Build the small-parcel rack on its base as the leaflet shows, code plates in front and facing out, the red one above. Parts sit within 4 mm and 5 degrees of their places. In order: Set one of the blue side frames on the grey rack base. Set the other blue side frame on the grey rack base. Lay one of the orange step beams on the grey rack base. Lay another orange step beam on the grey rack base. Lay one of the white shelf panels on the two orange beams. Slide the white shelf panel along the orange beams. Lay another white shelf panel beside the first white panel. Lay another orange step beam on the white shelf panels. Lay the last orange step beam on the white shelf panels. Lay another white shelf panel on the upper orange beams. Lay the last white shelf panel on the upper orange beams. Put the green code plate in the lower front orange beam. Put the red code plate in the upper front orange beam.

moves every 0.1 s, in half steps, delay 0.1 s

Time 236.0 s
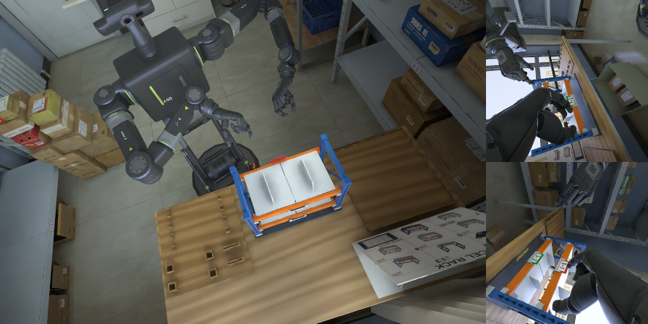C562 R459701375523557421596501529049t515503625i515590626m506543574r490540566l478539559e381678340 L507723416539564434586500552024t515473625i524434625m506434625r490460566l478461559e490667529

hold
hold
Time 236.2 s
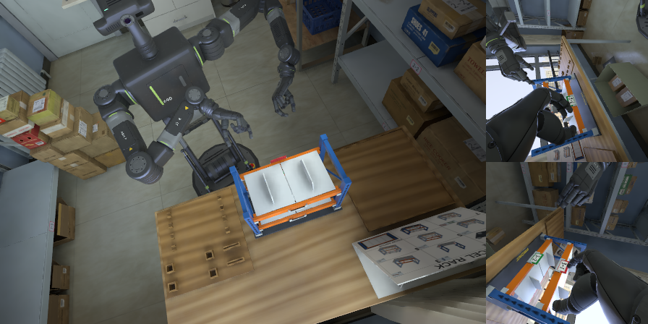C562 R459701375523557421596501529049t515503625i515590626m506543574r490540566l478539559e381678340 L507723416539564434586500552024t515473625i524434625m506434625r490460566l478461559e490667529

done
